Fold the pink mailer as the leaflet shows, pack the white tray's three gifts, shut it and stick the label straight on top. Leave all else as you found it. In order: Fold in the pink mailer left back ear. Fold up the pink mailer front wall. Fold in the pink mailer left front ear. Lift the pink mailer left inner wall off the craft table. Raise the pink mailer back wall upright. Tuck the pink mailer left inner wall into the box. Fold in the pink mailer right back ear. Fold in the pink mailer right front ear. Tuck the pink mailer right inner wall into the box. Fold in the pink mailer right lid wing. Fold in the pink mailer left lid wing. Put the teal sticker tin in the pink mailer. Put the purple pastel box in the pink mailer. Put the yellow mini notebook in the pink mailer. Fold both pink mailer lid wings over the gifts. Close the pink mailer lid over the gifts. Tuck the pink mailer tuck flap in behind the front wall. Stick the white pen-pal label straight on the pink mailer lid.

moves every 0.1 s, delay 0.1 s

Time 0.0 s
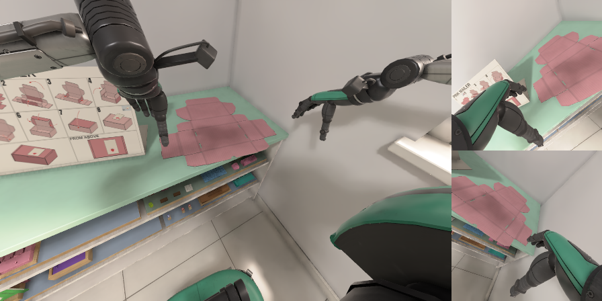C546 R572568346500600500459500591096t515488623i521606624m504606625r487607622l472604602e616497249 L467560322500600500540500408096t515512623i521394624m504394625r487393622l472396602e404526255 E476535

hold
E509500
E532500
E565500
E600500
E628500
E644500
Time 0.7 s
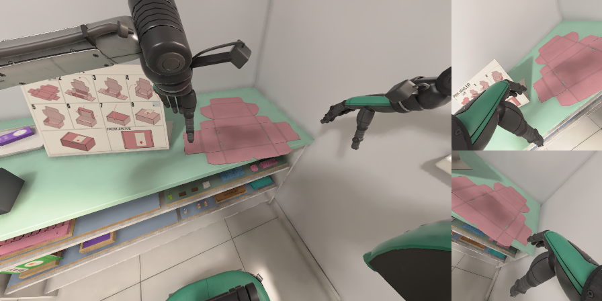C547 R594568330500600500478500598096t515488623i521606624m504606625r487607622l472604602e618497227 L486559326500600500521500402096t515512623i521394624m504394625r487393622l472396602e412525273 E487535

E646500
E634500
E609500
E573500
hold
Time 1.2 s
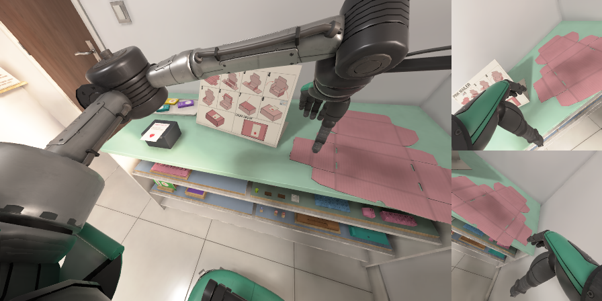C546 R638569247500600500544500590096t515488623i521606624m504606625r487607622l472604602e592497152 L553560313500600500455500411096t515512623i521394624m504394625r487393622l472396602e461526318 E527535

hold
hold
hold
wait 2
E499500
E488502
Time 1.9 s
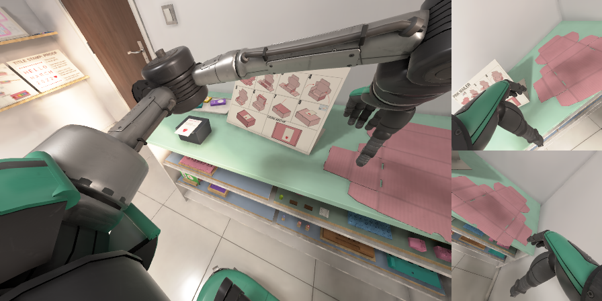C545 R640569228500600500556500583096t515488623i521606624m504606625r487607622l472604602e581498140 L564560305500600500443500418096t515512623i521394624m504394625r487393622l472396602e474526323 E535535

E462506
E427511
E395517
E375520
E374521
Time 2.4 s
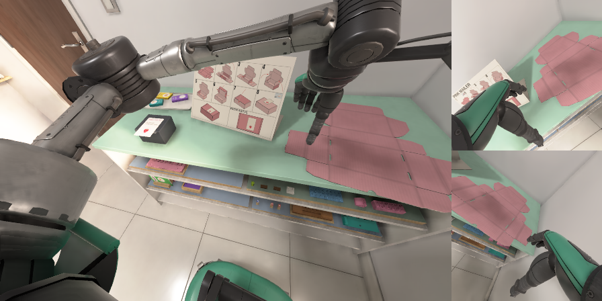C549 R634567268500600500531500595096t515488623i521606624m504606625r487607622l472604602e602496167 L539559320500600500468500405096t515512623i521394624m504394625r487393622l472396602e448524312 E519538

E391518
E425512
hold
hold
hold
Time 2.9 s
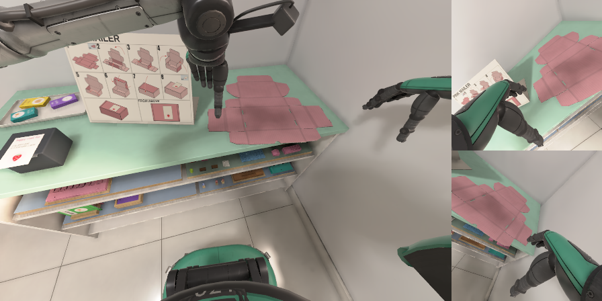C554 R603566322500600500487500599096t515488623i521606624m504606625r487607622l472604602e618494217 L495557329500600500512500401096t515512623i521394624m504394625r487393622l472396602e416523282 E493542

hold
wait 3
R500496499 L500496499e501504500
R500489499e507502496 L500488499e504507500
R500479499501500500500e511501494 L500479499501500500500e506504498
R500473499e512497495 L500474498e508501496
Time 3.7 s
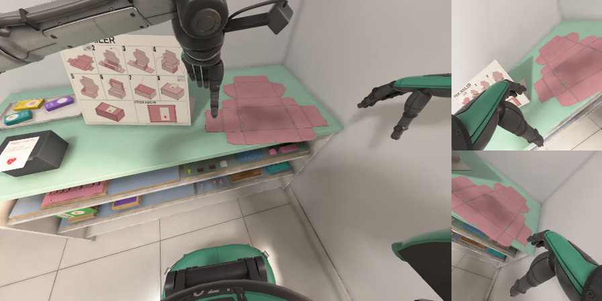C554 R602565323500600500486500599096t515488623i521606624m504606625r487607622l472604602e619496218 L494556329500600500513500401096t515512623i521394624m504394625r487393622l472396602e416526282 E492542

R501471498e510490497 L500471498e509496495
R500475499e508487499 L500475499e508493494
R500479500e507485500 L500479501e507490494
R500480501e506485501 L500481501e506490494
R500478501e505485501 L499480501e507490494
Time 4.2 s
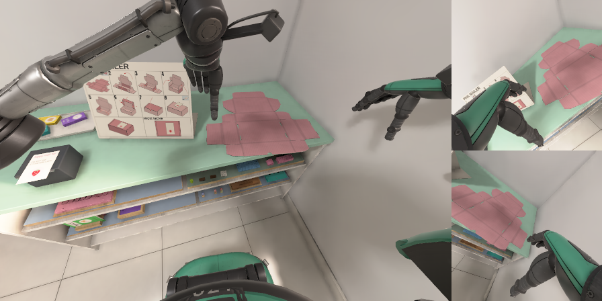C550 R601566329500600501486500599096t515488623i521606624m504606625r487607622l472604602e623505223 L493557335500600501513501401096t515512623i521394624m504394625r487393622l472396602e419537286 E492542

R500480500e505486501 L500480500e507492494
R500480500e505485501 L500481500e508493494
R499483500e505485502 L500483500e509495493
R499487501e504485503 L499489501499500500500e509500493
R500495501499500500500 Le508507495
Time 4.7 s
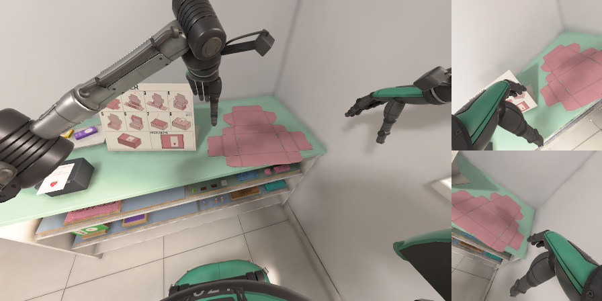C548 R600569335500600500486500599096t515488623i521606624m504606625r487607622l472604602e625510229 L492560340500600501513501401096t515512623i521394624m504394625r487393622l472396602e422546287 E492542

L499502500
L500502500
hold
hold
R500499499
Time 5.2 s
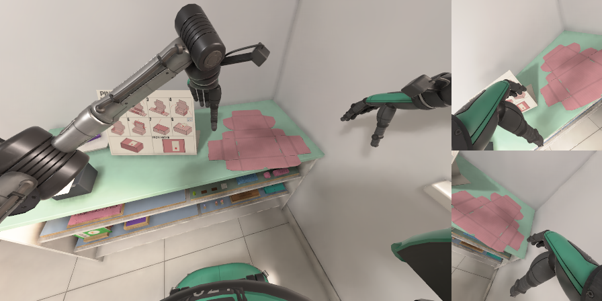C547 R600571336500600499486501599096t515488623i521606624m504606625r487607622l472604602e625512231 L492563342500600500513500401096t515512623i521394624m504394625r487393622l472396602e424551287 E492542

R499499500
R499500503501499499500 L500499500
R498500509501498498500
R497501516501496497500
R495503523502495496500
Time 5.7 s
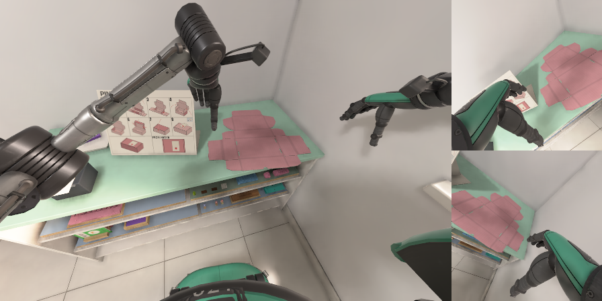C547 R600571338501600500484500599096t515488623i521606624m504606625r487607622l472604602e625513232 L492562342500600500513500401096t515512623i521394624m504394625r487393622l472396602e424551287 E492542

R494504528503495496500
R494506531503496496500
R494507534503496496500
R496511535503498496500
R498516535503500498500
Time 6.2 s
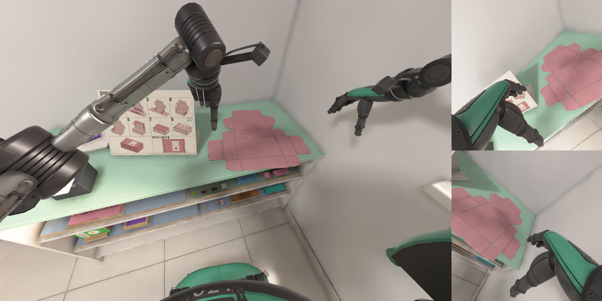C547 R597574352508600504477498597096t515488623i521606624m504606625r487607622l472604602e627526246 L492562342500600500513500401096t515512623i521394624m504394625r487393622l472396602e424551287 E492542

R502522532502503499500e491548529
R505528527500505500500e487552525
R509536520498507501500e484553520
R511541514496509502500e481550516
R512548507494510503500e479548511
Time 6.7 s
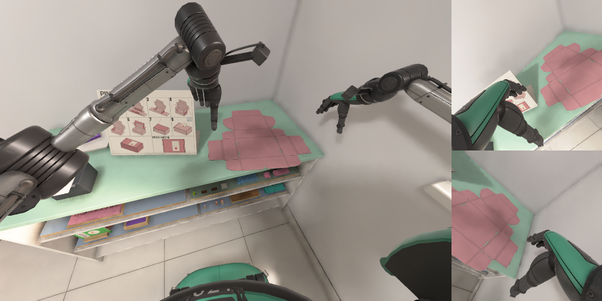C547 R599586366509600504482497598096t515488623i521606624m504606625r487607622l472604602e622551260 L492562342500600500513500401096t515512623i521394624m504394625r487393622l472396602e424551287 E492542

R512550500492510503500e478544507
R511550495492510503500e478539503
R509547491492509503500e480533500
R506540489492507503500e483526499
R504531490494505502500e487519499
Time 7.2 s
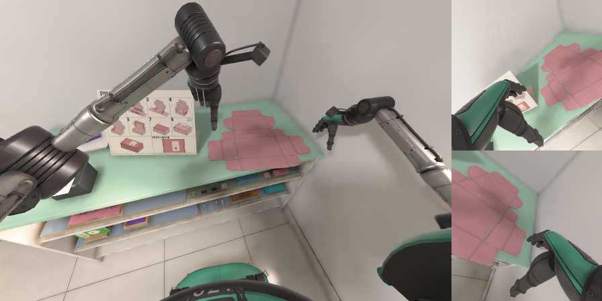C547 R604611366502599490498510599096t515488623i521606624m504606625r487607622l472604602e611572263 L492562342500600500513500401096t515512623i521394624m504394625r487393622l472396602e424551287 E492542

R502520493496503501500e492512499
R500508497498502500500e496505499
R500502498
hold
hold
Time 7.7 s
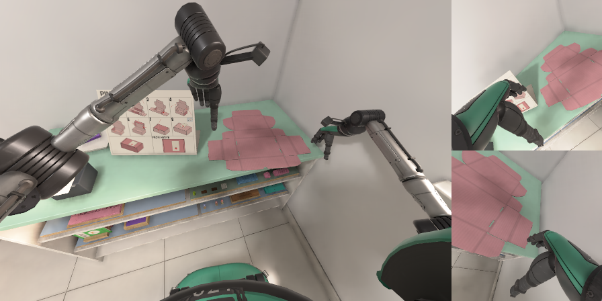C547 R605620362499599483504517599096t515488623i521606624m504606625r487607622l472604602e608577263 L492562342500600500513500401096t515512623i521394624m504394625r487393622l472396602e424551287 E492542

hold
B501499501
B506496505
B515492512
B524487519
B531483524
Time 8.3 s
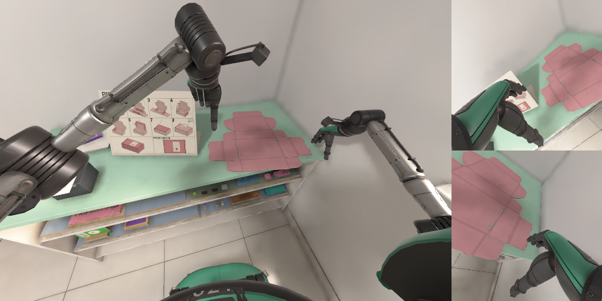C547 R605620363499599484504516599096t515488623i521606624m504606625r487607622l472604602e608577266 L492562342500600500513500401096t515512623i521394624m504394625r487393622l472396602e424551289 E492542

B535480527
B537480528
B534481526
B528484522
B520488516
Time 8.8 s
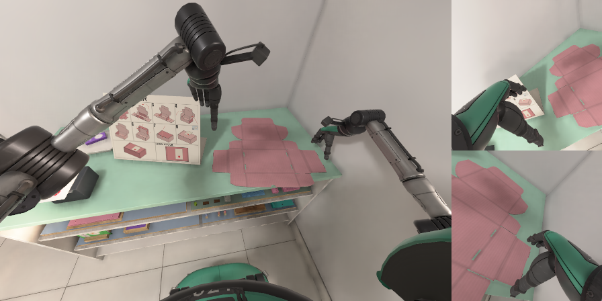C547 R605620362499599483504517598096t515488623i521606624m504606625r487607622l472604602e607577263 L492563342500600500513500401096t515512623i521394624m504394625r487393622l472396602e423551287 E492542

B511494509
hold
hold
hold
hold
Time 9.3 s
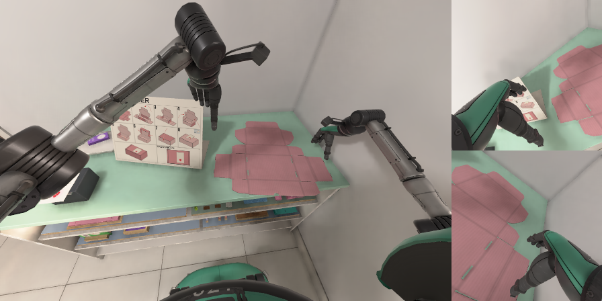C547 R605620362499599483504517599096t515488623i521606624m504606625r487607622l472604602e608577263 L492562342500600500513500401096t515512623i521394624m504394625r487393622l472396602e424551287 E492542

hold
R502517502 L504521509498502500500
R503530502499500500500 L508542516497503500500
R502527502 L510556520496504500500
R501510502 L510555521496504500500
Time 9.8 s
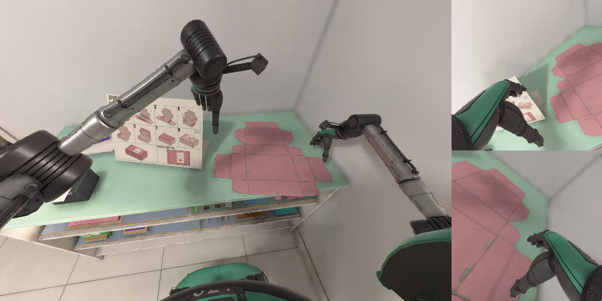C547 R606626363499598482504518598096t515488623i521606624m504606625r487607622l472604602e606579264 L494570345500600497511498401096t515512623i521394624m504394625r487393622l472396602e425554287 E492542

L510555521496504499500
L511555520496504499500e512514498
L511555520497504499500
L511555521497504499500
L510556521497504499500
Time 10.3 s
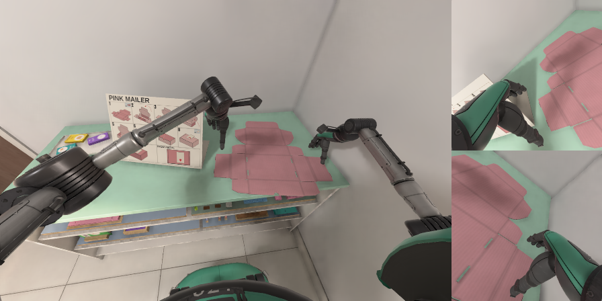C547 R606629363499598482504518598096t515488623i521606624m504606625r487607622l472604602e606579264 L499597355500599490504490401096t515512623i521394624m504394625r487393622l472396602e431562286 E492542

L510556521496504500500
L510556520496504500500e532505500
L511552519497503499500e534497502
L507533513499502499500e523495502
L502512506
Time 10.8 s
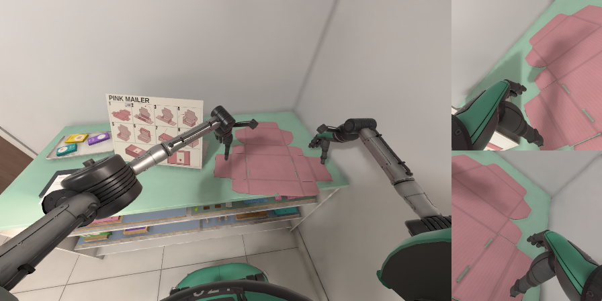C547 R606629363499598482504518598096t515488623i521606624m504606625r487607622l472604602e606579264 L504625364499598482497482402096t515512623i521394624m504394625r487393622l472396602e446565286 E492542

L500501501
hold
hold
L500500500
R501502500 L500502500
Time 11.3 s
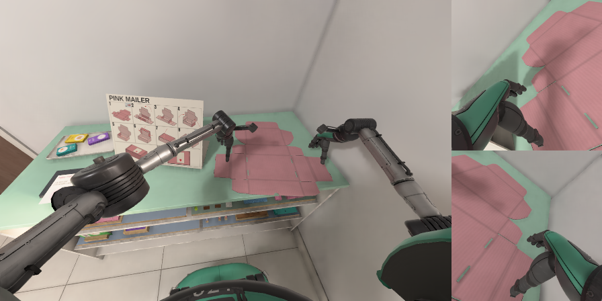C547 R606629363499598482504518598096t515488623i521606624m504606625r487607622l472604602e606579264 L505628366499598482496482402096t515512623i521394624m504394625r487393622l472396602e448565286 E492542

R500511499 L500511499
R500522498 L501522499e506500500
R500529497 L501528499e509499500
R501528497 L500526500e510499499
R500518498 L501517499e507501498
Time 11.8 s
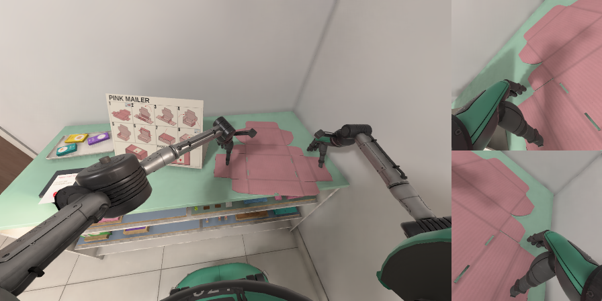C547 R606636362499598482504518598096t515488623i521606624m504606625r487607622l472604602e604581263 L505635366499598482496482402096t515512623i521394624m504394625r487393622l472396602e451565286 E492542

R500507499
hold
hold
R500503493 L499503492
R500501483498498500500 L499501483497499500500
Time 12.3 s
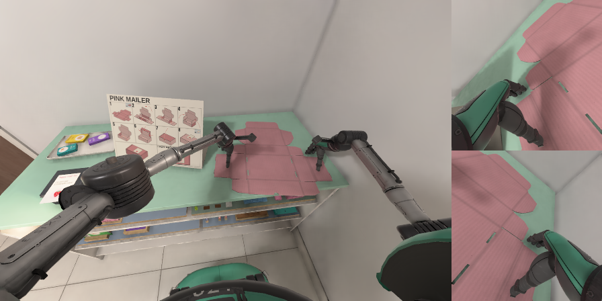C547 R606640363499599484504516599096t515488623i521606624m504607625r487607622l472604602e604582263 L506638367499599485496485401096t515512623i521394624m503394624r487393622l472396602e452565286 E492542

R500501471498494500500 L499500472498497500500m501501502
R500501464498491500500m500495502 L500500463498495500500m501504502
R500501461498490500500 L501500458498494500500m501505502
R500501463498491500500m500495501 L501501457498494500500e476507494
R500502469498493501500 L501501457498494500500m500505501e479506493
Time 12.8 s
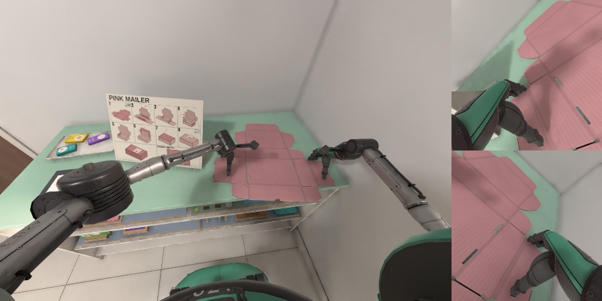C547 R606639349502599484494516599096t515488623i521606624m504608625r487607622l472604602e610581250 L506638353500599484502484401096t515512623i521394624m505391625r487393622l472396602e439569284 E492542

R501502477498495501500m501496501 L501501457498494500500e482507493
R501502487 L502501459498495500500e486508492
R500502494 L501501462498496500500m500503500e489507493
L501501469498497500500
L501501477498498500500m499502500
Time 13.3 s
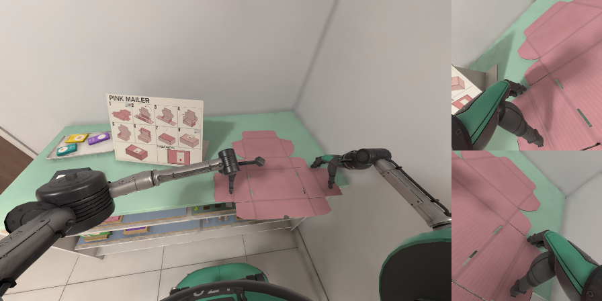C547 R607639340502599484487516598096t515488623i521606624m504607625r487607622l472604602e613579241 L506638332502599484511484402096t515512623i521394624m505394626r487393622l472396602e430572281 E492542

L501501487
hold
hold
Lm500502500
hold
R499496498499499500500 L499494502499498500500t500495501i500505501m500506500r500506500l500504502
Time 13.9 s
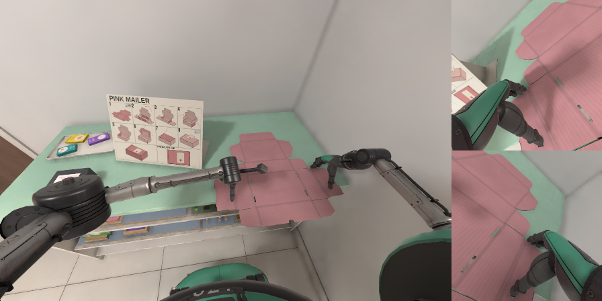C547 R607640340502599484487516598096t515488623i521606624m504607626r487607622l472604602e613579241 L507638326503599483513483402096t515512623i521394624m504394625r487393622l472396602e429573279 E492542

R497485498500496499500m500496500 L498482507499494498500t500489501i500511501m500511500r500511500l500508504
R494480498501493499500 L498477511499490495500t500493502i500504501m500504500r500507500l500505503
R491486496503490499500m500502499 L497483512499486493500t500482502i500509501m500506500r500506500l500504502
R489495493503487499500 L497491511499483492500t500498500i500502500m500503500r500502500l500497499
R489500492504486499500m500503500 L497495511499482492500t500495500i500503500r500502500l500501501
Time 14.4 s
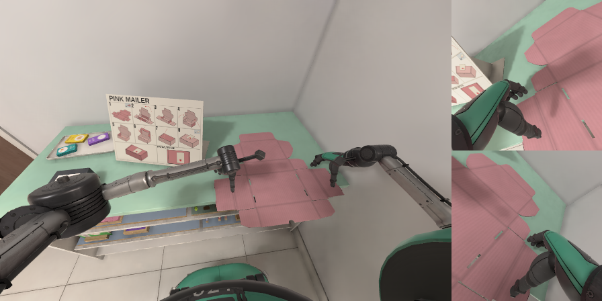C547 R604634338505599487477514596096t515488623i521606624m504604625r487607622l472604602e615577240 L506632330512598483526480406077t515496626i521406626m504404625r488404622l472403606e428572280 E492542

R489501493504486500500 L497496511499481492500t501482499i500510500m500507500l500502501e501502499
R489502492504486500500 L498497511499481492500t500503499i500499499m500501500l500502501
R489501492504486499500 L498496511499481492500t500494499i500505500m500503500l500501500
R489501492504486499500 L497496510499482492500t499513498i500494499m500497500
R489500492504486499500 L497496510500482492500t500508499
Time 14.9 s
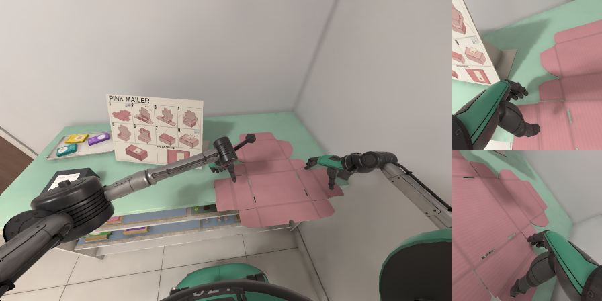C547 R599634335509600496454508588096t515488623i521606624m504606625r487607622l472604602e615577235 L506629336531594488552472419067t515491625i521410626m504408625r488405622l472405607e429574279 E492542

R489501492503486499500 L497497510500481492500
R489501492504487499500 L497497510499481492500i500499500
R489501493504487500500 L497496510499481491500
R489501492504486500500 L498496509499482491500t500501500e501503499
R489501492504486499500 L498497509499482492500
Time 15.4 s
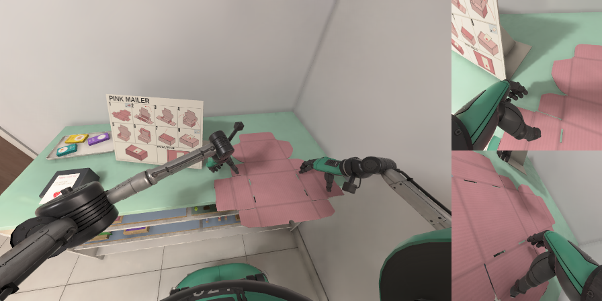C547 R593635332510599505434503575096t515488623i521606624m504606625r487607622l472604602e615576231 L505627342547588499570462440079t515500624i521406625m504406625r488405622l473408608e430577277 E492542

R489501492504486499500 L498496510499482492500
R490501492504486499500 L498497510499481492500
R489501492504486500500 L498497510500481492500
R489501492504486499500 L498497509500481492500
R489501492503487499500 L498497509499482491500
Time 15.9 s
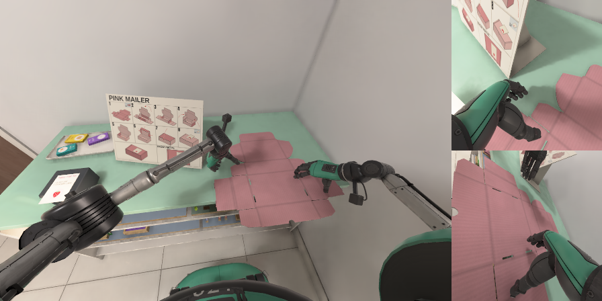C547 R588635328509599514418499557096t515488623i521606624m504606625r487607622l472604602e615576228 L504625347556581515580451465080t515501624i521406625m504406625r488405622l473408608e432579276 E492542

R490501492503487499500 L498497509499482491500
R490501492504486500500 L499497509499481492500
R490501492504486499500 L499496509499481492500e506501500
R490501492504486499500 L499496509499481492500e506500501
R489501493504486499500 L499497510499481492500
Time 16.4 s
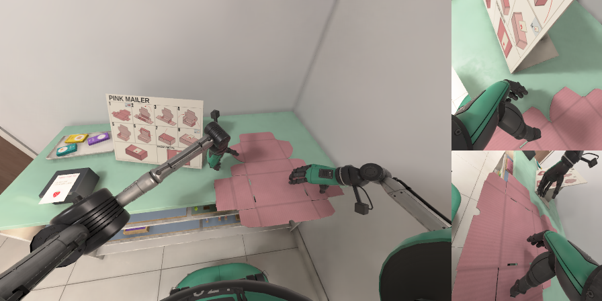C547 R583636324507597523407498536096t515488623i521606624m504606625r487607622l472604602e615576227 L504623353560573532578438492080t515501624i521406625m504406625r488405622l473408608e435581275 E492542

R489501493504486499500 L499497509499482492500
R490501492504486499500 L499497509499482492500
R490501492504486500500 L500497509500482491500
R490501492504487500500 L500497509500482491500
R490501493504487499500 L499498508501486491500
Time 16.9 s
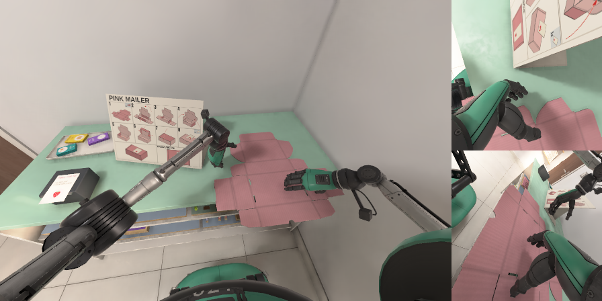C547 R577636321501595531401497512096t515488623i521606624m504606625r487607622l472604602e615576226 L503622358557565550567428517080t515501624i521406625m504406625r488405622l473408608e439582275 E492542

R490501492504486499500 L499501506504493490500
R490502493504487499500 L497505503507501488500
R490504493504488499500 L497507502510507487500
R491508493504491500500 L497508501511510487500e476513482
R494512494504495500500 L497508500511510486500e477511482
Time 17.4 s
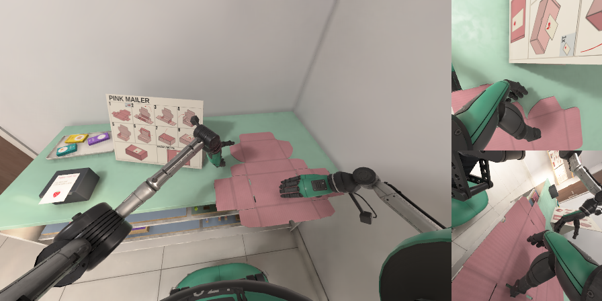C547 R572638317495593537401499490096t515488623i521606624m504606625r487607622l472604602e615576226 L503623361567547558551415512080t515501624i521406625m504406625r488405622l473408608e436587270 E492542

R497515496503499500500 L497508500511511486500
R499514497503500500500 L498508500512511486500
R500510498 L499507501510509489500
R500507499 L499504500
hold
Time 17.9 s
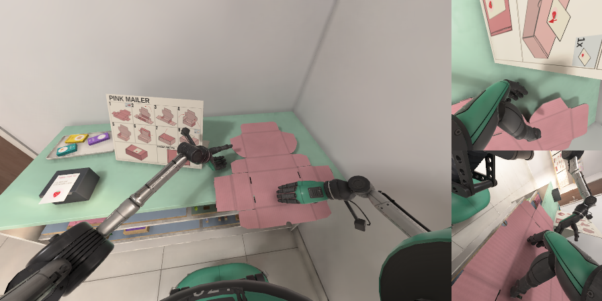C547 R571643316494591542401499487096t515488623i521606624m504606625r487607622l472604602e613579224 L503625361583521551531406489080t515501624i521406625m504406625r488405622l473408608e427592261 E492542

hold
hold
L514502501503503495500
L527503502506507489500
L536504503507508487500
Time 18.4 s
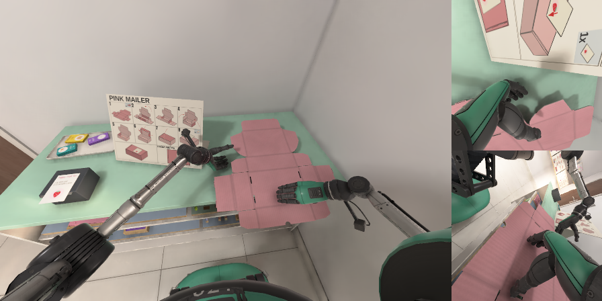C547 R571643316493591542401499487096t515488623i521606624m504606625r487607622l472604602e613579224 L507626361586516549526405485080t515501624i521406625m504406625r488405622l473408608e428592261 E492542

Rm501501500 L537503504506508488500
L540503504505508489500
R500500500 L539503504505508490500
R500493501501500500500 L526502502503505494500
R499485504503500500500 L511501500e506497505
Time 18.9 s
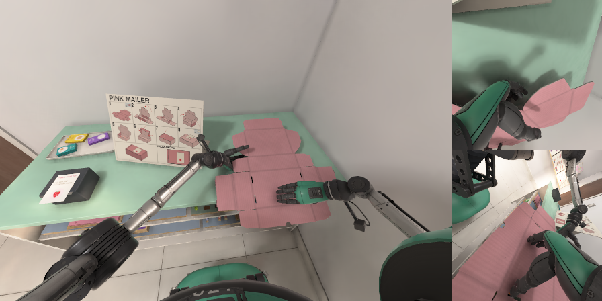C547 R571643316494591542401499487096t515488623i521606624m504607625r487607622l472604602e613579224 L525626362593494537504404474079t515501624i521406625m504407625r488405622l473408608e440593264 E492542

R497483515506500501500 Ll500498499
R496487526507500501500e500503514 Lm499498500l500497499
R496495534508501501500m499499500e497508520 Lm499497500
R497503532508501501500e494511519 Ll499496498
R497512521507500501500
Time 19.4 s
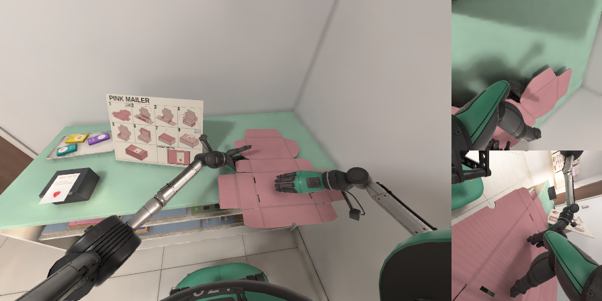C547 R569638327492585551401499487096t515488623i521606624m504606625r487607622l472604602e613580228 L526626362593494537504404473080t515501624i521406625m504406626r488405622l473406607e441592265 E492542

R499517509505500501500 L500501499501501499500
R500513502 L501497495506505500500
R500509500 L502493491512510501500l499497499
Ri502498501 L503491489516512502500
R500507501500500499500t503500500 L503492489516512504500l499496498
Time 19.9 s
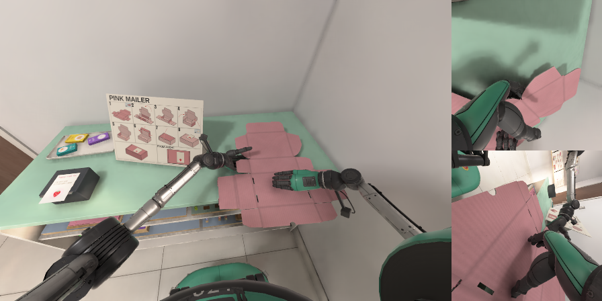C547 R569641331491582557401498487096t513487623i519607624m504606625r487607622l472604602e610584231 L527624360596491528502407463083t515501624i521403625m504403625r488405622l473406607e440592264 E492542

Ri503498501 L504493488516511505500i499504501l499497499
Rt504501501 L504493488517511506500i499506501m500502500
Ri504498501 L504495487517510506500i499507501m500503500
Rt505502501 L504496486517510506500i499508501
Ri504497501 L504496486518509505500i499509501m500504500l500501500
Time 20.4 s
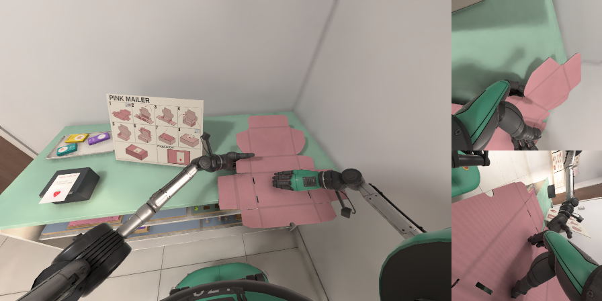C547 R569641331491582557401498487096t513487623i519607624m504606625r487607622l472604602e610584230 L528622353600495508502422437084t515501624i521402625m504403625r488405622l472403606e436594262 E492542

Rt505502501i504497501 L504497485518508505500i499509502
Ri504497501 L504498484518508504500i499509502m500504500
Rt505502501i504496502 L504498484518508505500i499509501l500498499
L504499484519507506500
Ri504495502 L505500483519506506500m500503500
